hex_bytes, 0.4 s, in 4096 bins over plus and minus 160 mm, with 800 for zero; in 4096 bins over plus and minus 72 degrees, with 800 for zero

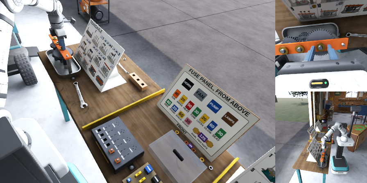R -384 598 911, 1 100 -1, 58 -1 -81, 41. Base. Camera 774, 9 71 70, 99 -13 0

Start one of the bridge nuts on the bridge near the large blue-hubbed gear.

89FA1A497802802861A12800800800
